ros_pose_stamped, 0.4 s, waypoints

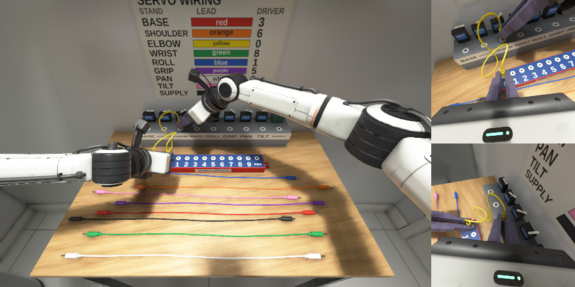R 641 119 906, 33 63 -71, 88 -47 0, 11. L 534 160 857, 70 -12 -70, -17 -98 0, 11. Base. Head 0 46. Camera 150 0 1306, 70 0 -71, 0 -100 0
right_pose: {position: {x: 0.6412, y: 0.1192, z: 0.9056}, orientation: {x: -0.791, y: -0.477, z: -0.329, w: 0.198}}
right_gripper: {position: 0.0107}
left_pose: {position: {x: 0.5344, y: 0.1599, z: 0.8569}, orientation: {x: 0.919, y: -0.080, z: 0.386, w: 0.034}}
left_gripper: {position: 0.0107}
base: {forward: 0.0000, left: 0.0000, turn_left: 0.000}
head: {pan: 0.001, tilt: 0.797}

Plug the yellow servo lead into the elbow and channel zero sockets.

right_pose: {position: {x: 0.6412, y: 0.1192, z: 0.8968}, orientation: {x: -0.791, y: -0.478, z: -0.327, w: 0.197}}
right_gripper: {position: 0.0000}
left_pose: {position: {x: 0.5344, y: 0.1599, z: 0.8479}, orientation: {x: 0.920, y: -0.080, z: 0.383, w: 0.035}}
left_gripper: {position: 0.0000}
base: {forward: 0.0001, left: 0.0000, turn_left: 0.000}
